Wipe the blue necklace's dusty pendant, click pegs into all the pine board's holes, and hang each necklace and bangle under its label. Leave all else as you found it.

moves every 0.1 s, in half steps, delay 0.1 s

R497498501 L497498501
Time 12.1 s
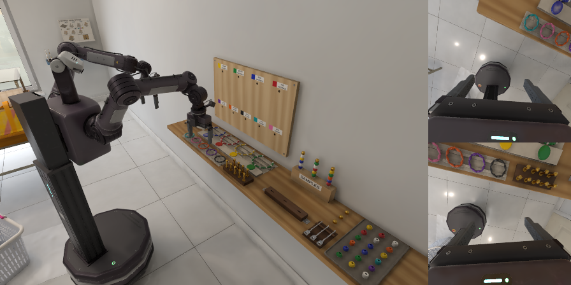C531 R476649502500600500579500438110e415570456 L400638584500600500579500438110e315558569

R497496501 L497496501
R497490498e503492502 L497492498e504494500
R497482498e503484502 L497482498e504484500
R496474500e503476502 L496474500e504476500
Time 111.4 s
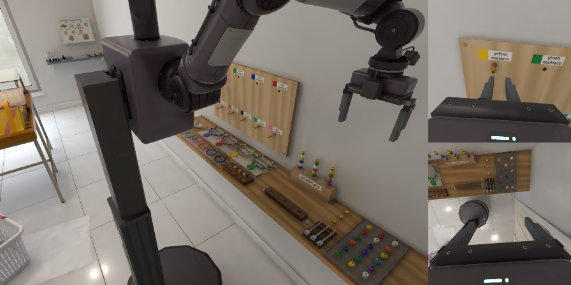C531 R584571377500600500557500418110e512494352 L495605606582510556557500418022e411623501

L527574399473502535500
L527574399475502534500
L523572399474502531500
L521570398473502528500
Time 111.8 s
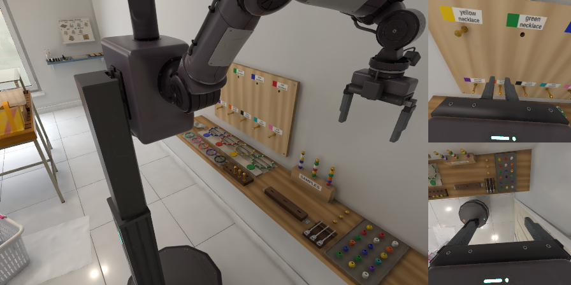C531 R585572377500600500557500418110e513494352 L500620583576540551555500417021e407624490

L521568398473504528500
L521568398473504528500
L523568399473504525500
L523568399473504525500
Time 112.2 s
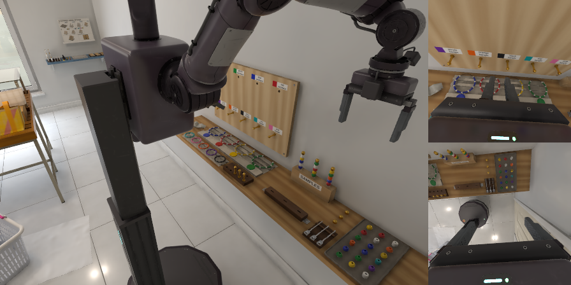C531 R584572377500600500557500418110e512494352 L505636560565565538555495416021e407624483

L522568396474504526500
L520566395476506527500
L518564398477504530500
L518562398478504531500
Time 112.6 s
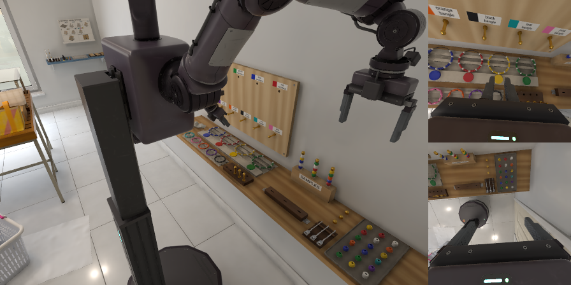C531 R585572377500600500557500418110e513494352 L510651537551583522553489416021e408624481

L517562400480504532500
L517558405484502533500
L514552412487500532500
L511548422490500531500
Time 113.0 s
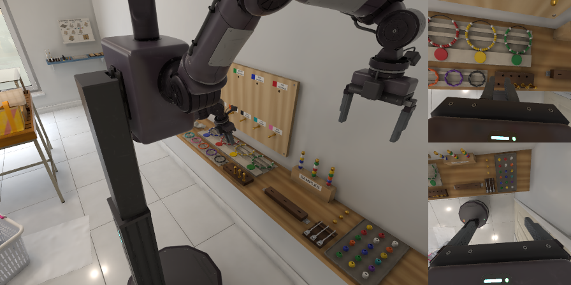C531 R584572377500600500557500418110e512494352 L515665514528596508554491417021e414625484

L510542431493498531500
L508538441495498527500
L505538458496498518500
L502536473495500509500
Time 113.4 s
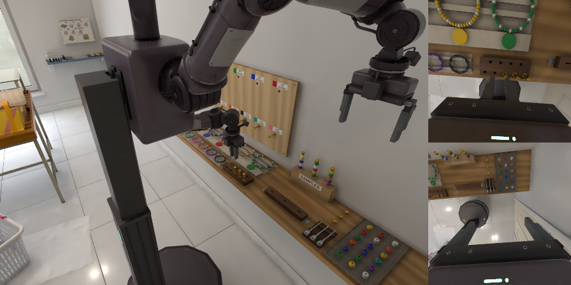C531 R585572377500600500557500418110e512494352 L518675499505600503556500417021e425624486

L500528486495500504500
L497520493
L498510499
hold
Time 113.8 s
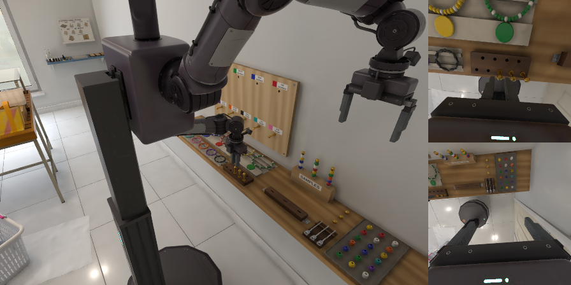C531 R584572377500600500557500418110e512494352 L518682495500600500557500418021e428624486

hold
L497500501
L497504501
L497522501
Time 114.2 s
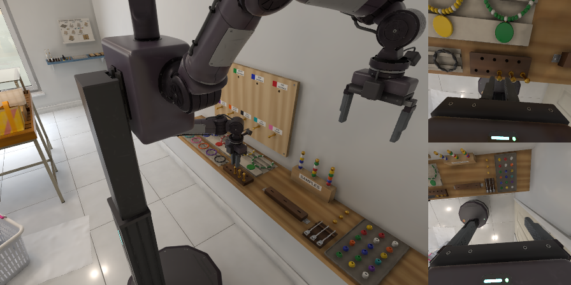C531 R585572377500600500557500418110e512494352 L518683495500600500557500418021e428624486

L497542501
L497550501
L496546502
L497526501
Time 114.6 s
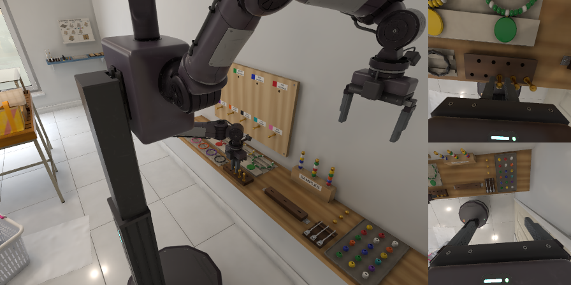C531 R584572377500600500557500418110e512494352 L518692495500600500557500418021e429624488

L497508501
hold
L497498501500500500479
hold
hold
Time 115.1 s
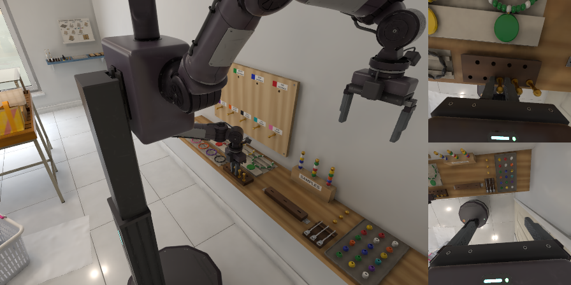C531 R584572377500600500557500418110e512494352 L518694495500600500557500418021e429624489

hold
hold
hold
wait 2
L498470499501500498500
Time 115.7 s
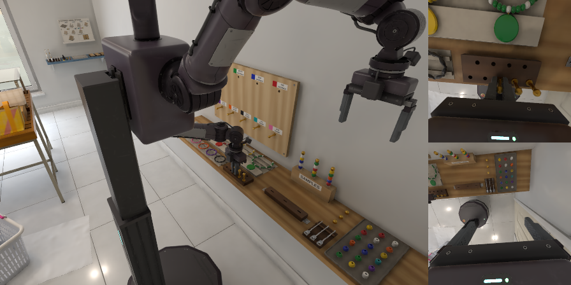C531 R584572377500600500557500418110e512494352 L518694495500600500557500418011e429624489

L499440502501502494500
L499416516503504483500
L502402532505504473500
L499400556507504466500
